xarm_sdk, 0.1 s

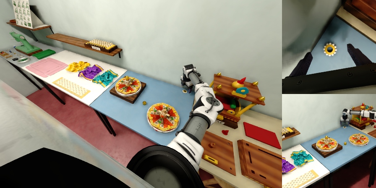R 972 -40 850, 23 -21 -95, -69 -72 -1, 92. Base. Camera 240 37 1450, 59 31 -74, 47 -88 0
arm.set_servo_cartesian([972.0, -40.1, 850.4, -179.6, -18.3, -43.7])
arm.set_gripper_position(709)
base.move(0.0, 0.0, 0.0)

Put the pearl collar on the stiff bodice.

arm.set_servo_cartesian([971.3, -40.4, 831.3, -179.5, -18.4, -43.6])
arm.set_gripper_position(438)
base.move(0.1, 0.1, 0.0)
